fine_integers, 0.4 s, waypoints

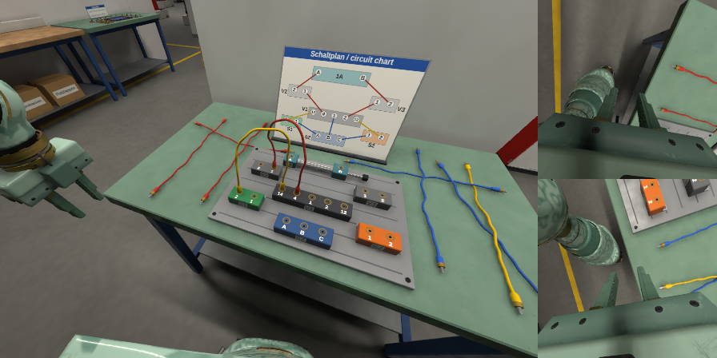R 213 -418 181, 15 40 -90, 94 -34 1, 34. L 330 399 178, 0 -1 -100, 99 -16 1, 34. Base. Head 6 47. Camera 143 9 498, 67 7 -74, 11 -99 0
21316,-41815,18059,-23214,-16380,-5317,3409,32993,39940,17785,23884,20261,-31,3375,0,0,0,1062,8263

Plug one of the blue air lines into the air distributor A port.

21348,-41854,18034,-23214,-16375,-5320,3409,33042,39904,17779,23897,20270,-34,3375,-1575,-8661,2055,1057,8263
